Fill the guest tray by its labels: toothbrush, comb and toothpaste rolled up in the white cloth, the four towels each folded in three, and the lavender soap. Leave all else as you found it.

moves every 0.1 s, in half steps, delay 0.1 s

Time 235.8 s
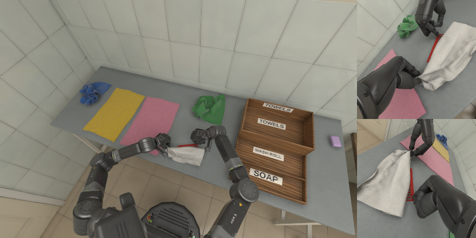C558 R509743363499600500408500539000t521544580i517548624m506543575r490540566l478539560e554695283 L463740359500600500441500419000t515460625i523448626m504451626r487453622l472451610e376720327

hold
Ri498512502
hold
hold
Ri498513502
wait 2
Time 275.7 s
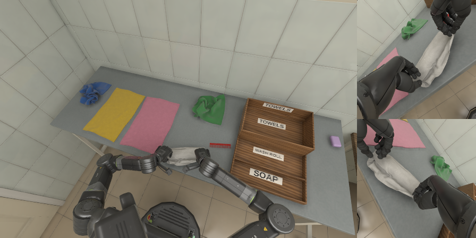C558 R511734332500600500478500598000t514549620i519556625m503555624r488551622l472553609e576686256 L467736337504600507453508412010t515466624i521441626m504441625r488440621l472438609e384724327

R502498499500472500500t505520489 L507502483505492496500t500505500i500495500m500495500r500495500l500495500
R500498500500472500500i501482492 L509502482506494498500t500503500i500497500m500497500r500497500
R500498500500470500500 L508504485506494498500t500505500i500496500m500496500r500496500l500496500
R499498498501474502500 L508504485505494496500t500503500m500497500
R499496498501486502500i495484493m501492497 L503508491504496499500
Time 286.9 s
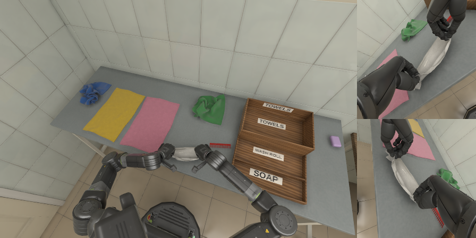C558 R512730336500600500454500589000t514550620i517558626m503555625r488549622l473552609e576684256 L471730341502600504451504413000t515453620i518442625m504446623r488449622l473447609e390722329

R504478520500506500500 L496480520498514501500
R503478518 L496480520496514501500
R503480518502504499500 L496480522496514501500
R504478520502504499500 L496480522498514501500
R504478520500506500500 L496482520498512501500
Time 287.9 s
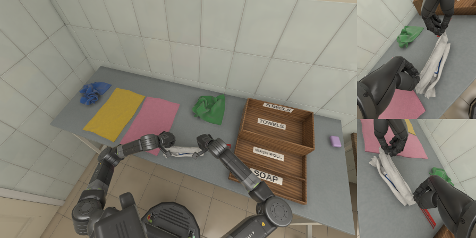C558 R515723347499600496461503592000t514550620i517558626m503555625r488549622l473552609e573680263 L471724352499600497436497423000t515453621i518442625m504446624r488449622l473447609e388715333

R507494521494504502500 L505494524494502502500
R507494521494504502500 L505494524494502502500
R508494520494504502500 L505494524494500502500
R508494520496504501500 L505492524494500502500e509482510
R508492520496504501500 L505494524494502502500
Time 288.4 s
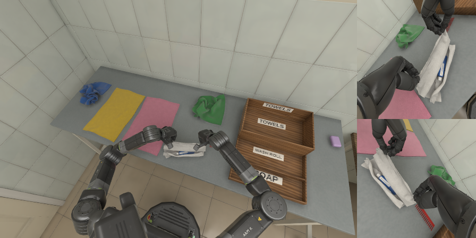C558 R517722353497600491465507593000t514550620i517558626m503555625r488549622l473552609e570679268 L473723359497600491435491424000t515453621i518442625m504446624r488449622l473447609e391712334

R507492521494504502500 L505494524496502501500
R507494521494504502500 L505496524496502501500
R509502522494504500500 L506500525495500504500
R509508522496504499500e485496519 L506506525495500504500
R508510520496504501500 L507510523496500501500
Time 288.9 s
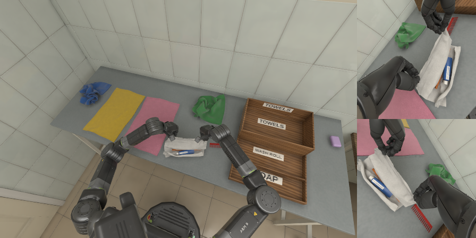C558 R520722359495599485468512594000t514550620i517558626m503555625r488549622l473552609e565679274 L475723366494599485435485426000t515453620i518442625m504446624r488449622l473447609e395708337

R508508520496504501500 L508510525496500501500
R508508519494504500500 L508508525496500501500
R508510519494504500500 L506510525496500501500
R508512520496504501500 L506510525496500501500
R509510522496504501500 L508510525494500502500
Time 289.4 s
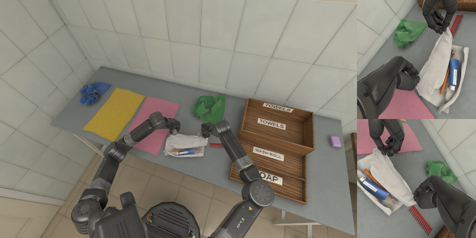C558 R522725365493598481471517594000t514550620i517558626m503555625r488549622l473552609e561680279 L477726373493598481435481427000t515453620i518442625m504446624r488449622l473447609e399707337

R509510522494504502500 L508510525495500504500
R508508520494504500500 L505510524497500503500
R508510520496504499500 L505510524496500501500
R508510519496504499500 L506510525496500501500
R507512517 L507512523
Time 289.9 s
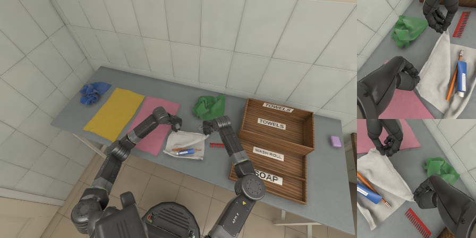C558 R524729371491597476474522594000t514550620i517558626m503555625r488549622l473552609e555681284 L480729380491597476435476428000t515453620i518442625m504446624r488449622l473447609e404705338

R507514515498502501500 L506516519498500501500
R506518513 L506516519498500501500
R506518513498500501500 L506516519498498501500
R507518515498500501500 L506516519
R504518513498500501500 L506518519498500501500
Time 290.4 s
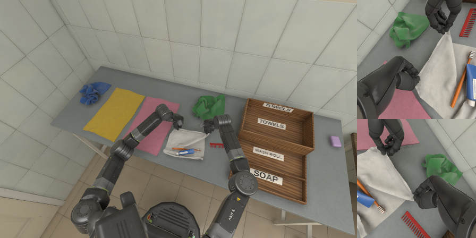C558 R526733375490596474475523594000t514550620i517558626m503555625r488549622l473552609e551683288 L482734385491596474436474428000t515453620i518442625m504446624r488449622l473447609e408704338

R506518513498500501500 L506516519
R506518513498500501500 L505516517499500503500
R506518513498500501500 L505516517499500503500
R505516511498500501500 L505516517498500501500
R502508506 L503510510
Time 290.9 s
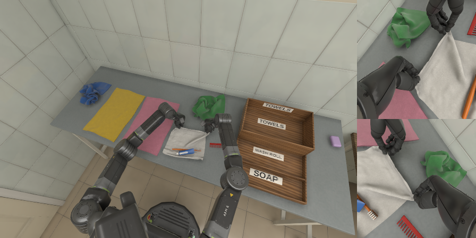C558 R528739380489595471475525593000t514550620i517558626m503555625r488549622l473552609e541685293 L484739391489595471436471429000t515453620i518442625m504446624r488449622l473447609e415701337

R500502500
hold
hold
L497498499
hold
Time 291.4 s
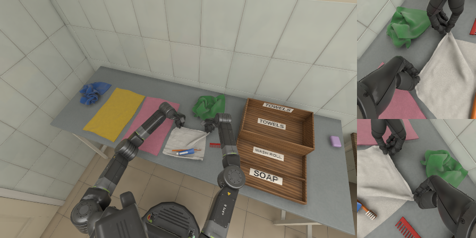C558 R528740380489595471475525593000t514550620i517558626m503555625r488549622l473552609e541685294 L484740391489595472436472429000t515453620i518442625m504446624r488449622l473447609e415701337

hold
hold
R499496496
hold
hold
hold
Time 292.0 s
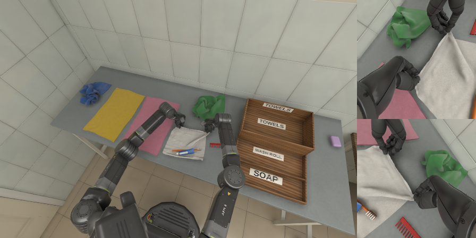C558 R528739380489595471475525593000t514550620i517558626m503555625r488549622l473552609e541685294 L484740391489595472436472429000t515453620i518442625m504446624r488449622l473447609e415701337

hold
hold
hold
hold
hold
hold
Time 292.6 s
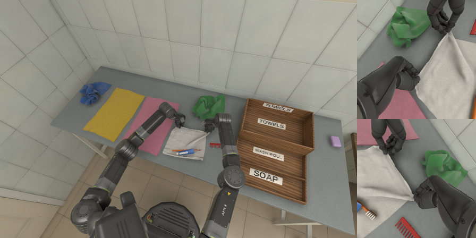C558 R528739380489595471475525593000t514550620i517558626m503555625r488549622l473552609e541685294 L484740391489595472436472429000t515453620i518442625m504446624r488449622l473447609e415701337

hold
hold
hold
hold
hold
hold
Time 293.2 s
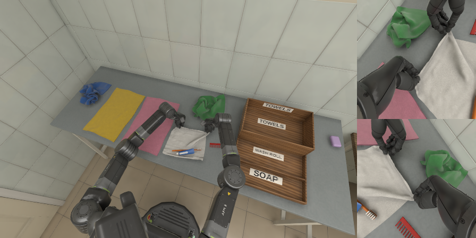C558 R528739380489595471475525593000t514550620i517558626m503555625r488549622l473552609e541685294 L484740391489595472436472429000t515453620i518442625m504446624r488449622l473447609e415701337

hold
hold
hold
hold
hold
R501498497501504497500 L501498502503498501500
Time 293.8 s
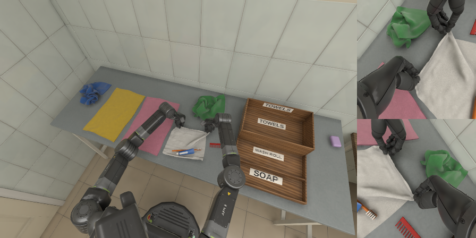C558 R528739380489595471475525593000t514550620i517558626m503555625r488549622l473552609e541685294 L484740391489595472436472429000t515453620i518442625m504446624r488449622l473447609e415701337

R501500497503510495500 L502500508504494501500
R503502497503512495500 L505500509504494499500
R505502496503512495500 L505502509506494498500
R504502499503510495500 L505502509506494500500
R502500499505510496500 L504502507506494500500
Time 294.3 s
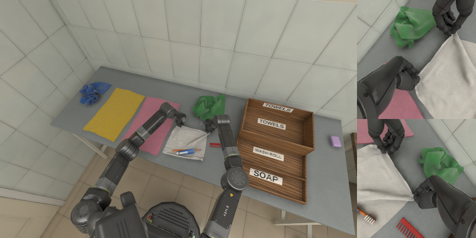C558 R529740380490596474485524596000t514550620i517558626m503555625r488549622l473552609e544685292 L485741394491596475440475424000t515453620i518442625m504446624r488449622l473447609e417701337

R501500497505512496500e513494494 L505500509504494501500
R503502497503512495500 L505500509504494501500
R504500499503512495500 L505500509506494500500
R502502499503510495500 L502502508506494500500
R504502499505510494500 L502502508506494498500
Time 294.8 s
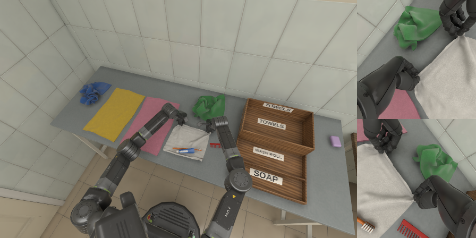C558 R529741381492597479496521598000t514550620i517558626m503555625r488549622l473552609e547684290 L487741397492597479444478420000t515453620i518442625m504446624r488449622l473447609e419700337

R504502499505510494500 L505502509504494499500
R501498497501508497500
L500498500503498501500
hold
R499498498
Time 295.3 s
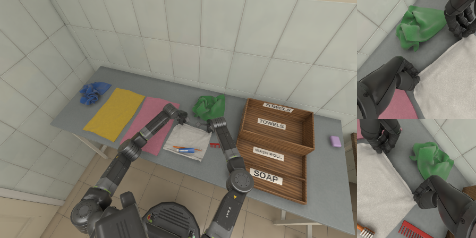C558 R530742381492598480501520598000t514550620i517558626m503555625r488549622l473552609e548684289 L488742399492598481446480418000t515453620i518442625m504446624r488449622l473447609e420700336

hold
Rt504520489
Rt503510495i503485494m501496497r500504500l499504500 Lt502489495i502513495m500501499r500496500l499496500
Rt501492502i503497498m501504499r500511500l500507500 Lt501506502i502502499m500494501r500492500l500494500
Rt500481504i503506499m501509500r500516501l499513500 Lt500517504i503495500m500490502r500487500l500491500
Rt499478504i501507499m500510500r500511500l500510500 Lt499519504i502494500m500490502l500493500
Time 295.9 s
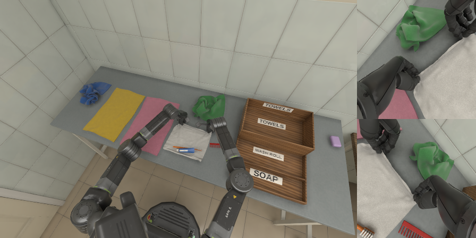C558 R530742381493598480501520598000t516547621i520558625m504556624r488556622l472556609e548684289 L488742399492598481446480418000t516455621i520441625m504443624r488444622l472443609e420700336

Rt500481503i501508501m500507501r500506500l500507500 Lt499516503m500495501l500493500
Rt500493501i500503501l500504500 Lt500506501l500495500
Rt500499500l500502500 Lt500501500
Rt499500500i500501500m500502500r500503500l500504500 Lt500500499i500499500m500499500r500498500l500497500
R499496498t500499500i500502500 L499496498t500501500i500498500m500498500r500497500l500497500
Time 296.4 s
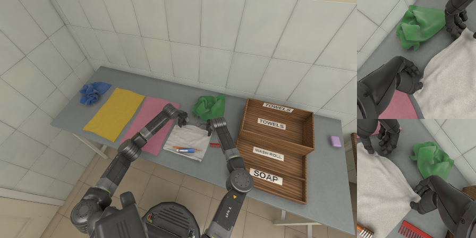C558 R530742381493598480501520598022t515528624i521565626m504565625r487565622l472567609e548684289 L488742399492598481446480418021t515472625i521435625m504436626r488435622l473434609e420700336

Rt500498500i500503500m500503500r500503500l500504500 L499494498t500502500l500497500
R499494496t500497500i500503500m500503500r500503500l500503500 Lt500504500i500496500m500496500r500496500l500496500
L497494497t500502500i500498500m500497500r500498500
R499494498t500496500i500504500m500504500r500504500l500504500 Lt500505500i500495500m500495500r500496500l500495500
R499492498t500498500i500503500m500502500r500502500l500503500 L497494497t500502500i500498500m500498500r500498500l500498500
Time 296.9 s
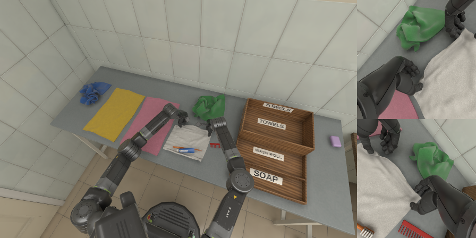C558 R530741381493598480501520598029t515525624i521569626m504569625r487570622l472571609e548684289 L488741399492598481446480418028t515475624i521432625m504431626r488431622l473429609e420700336

R499486496t500497500i500503500m500503500r500503500l500503500 L497488497t500504500i500496500m500497500r500497500l500497500
R500480494i500502500m500502500l500502500 L494478495t500502500i500498500
R501476491t500498500 L494474494t500503500i500498500m500498500r500498500l500498500
R501474489t501498500i500502500m500502500r500502500l500502500 L494476494i500498500m500498500r500498500l500498500
R501476491m500501500 L494476494
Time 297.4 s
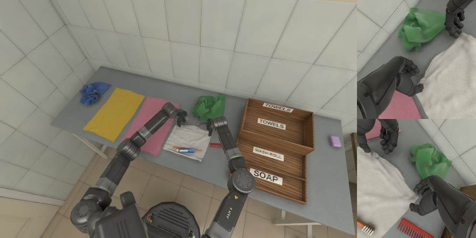C558 R531738380493598480501520598036t514522624i521572626m504573625r487573622l472575609e550682288 L487738398493598481446480418036t515478624i521428626m504428626r488427622l472425609e418699337

R502476493t500498500m500501500 L494476495t500502500m500498500l500498500
R502476493m500501500 L494476495r500499500l500499500
R503476489502500499500t500499500 L491476492500502500500
R507480475504502499500 L476476478503504497500
R512484465507504496500e542486466 L459478462507506496500e431526507
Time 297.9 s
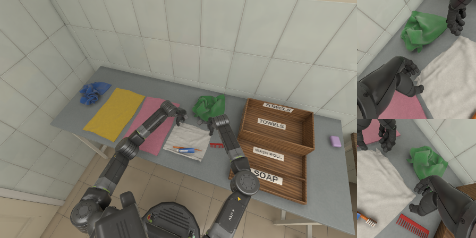C558 R532732378493598481501519598040t515519624i521574626m504574625r487574622l472576609e554679285 L485732397493598482446481418040t514481624i521426626m504425626r488425622l472423609e414699338

R512486458507504496500 L450480455509508495500
R512484458508504498500 L452478454507508496500
R514486458508506498500 L453478456507508496500
R517486459509506495500 L453480456508508498500
R517486459509504495500 L453480456508508498500
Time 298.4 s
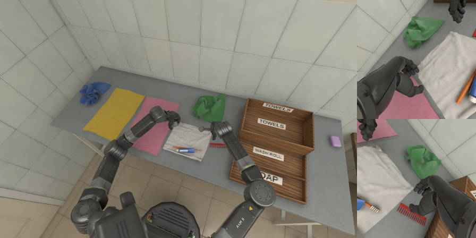C558 R536729368496599489507511599040t515519624i521574626m504575625r487574622l472576609e566677273 L473726386496599490439490421040t514481624i521426626m504425626r488425622l472423609e394706338

R515486460508504498500 L453478456507508496500
R515486460508504498500 L453480456507508496500
R515486460507504496500 L453480458507508496500
R515486460507504496500 L453480458507508496500
R513488462508504498500 L458480461505508496500
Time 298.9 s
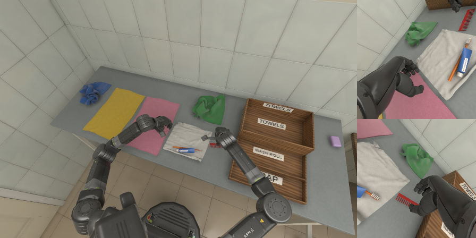C558 R540726359499600496510504599040t515519624i521574626m504575625r487574622l472576609e572676264 L463722376499600498434497425040t514481624i521426626m504425626r488425622l472423609e381709335

R507492477 L475488474
hold
hold
hold
Ri500501500
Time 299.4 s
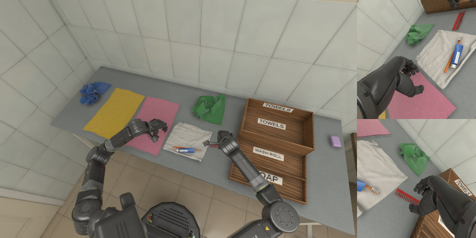C558 R542725354500600500512500599040t515519624i521574626m504575625r487574622l472576609e575676259 L457720371500600500432500427040t514481624i521426626m504425626r488425622l472423609e375709333

Rt500496501i499506501m500495497r500499499
Rt500486502i498516502m500479485r501485492l502493499
Rt500476500i496525499m501473469r502470475l505475489
Rt500475498i495524497m502476456r502469456l507462467
Rt500481497i496516496m502488468r503482454l504472457
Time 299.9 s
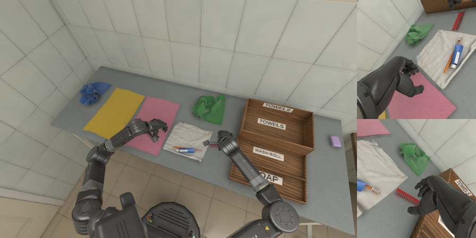C558 R542724354500600500512500599055t515502626i518594627m505550603r487551606l475559604e575676259 L457720371500600500432500427040t514481624i521426626m504425626r488425622l472423609e375709333

Rm501497484l502488464
Rm500499494r500499491l500501483
Ri500501500m500500495r500500498l500500493
Rr500500498l501500497
R500500500t500503501i500497501l501500498
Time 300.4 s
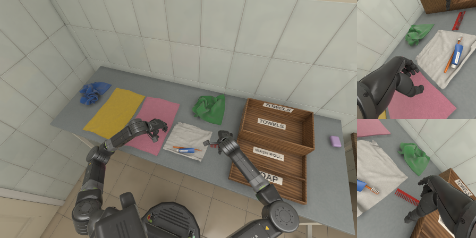C558 R542724354500600500512500599071t515488623i515606623m506543576r490540569l478539562e575676259 L457720371500600500432500427040t514481624i521426626m504425626r488425622l472423609e375709333

R501504502
R501508502t500504501i500496501
R503510501i500495502
R503510501t500509502i500486502m500500499r500500498l500500499
R503508501t500504500i500496500m500500501r499500500l500500499
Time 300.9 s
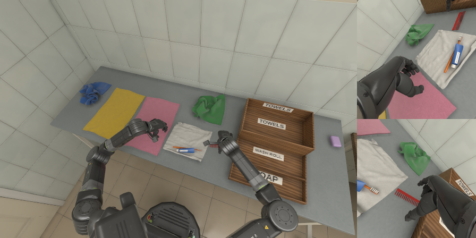C558 R543727355500600499512501599064t515492624i515600625m506543574r490540566l479539560e575677259 L457720371500600500432500427040t514481624i521426626m504425626r488425622l472423609e375709333

R501508502501500497500t500508502i500494501m500500499r500500499e497498505
R501510504t500498499i500504499m500500501r500500501l500500501
R501508504t500502499i500497499
R503510501t500500499i500499499 L497498499
R503508501t500502500i500497500
